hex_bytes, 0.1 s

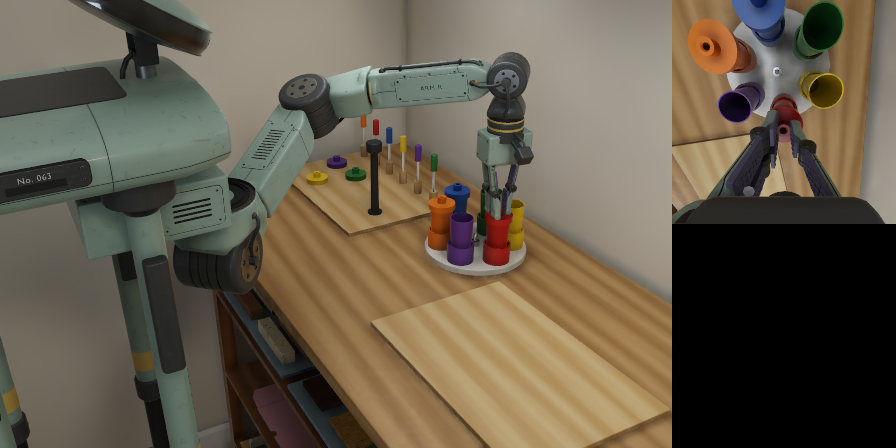R 282 617 1268, 0 100 0, 96 0 27, 14. Base. Camera 747, -2 45 89, 100 3 0

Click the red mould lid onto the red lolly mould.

7FE801804800800800C9F800800800
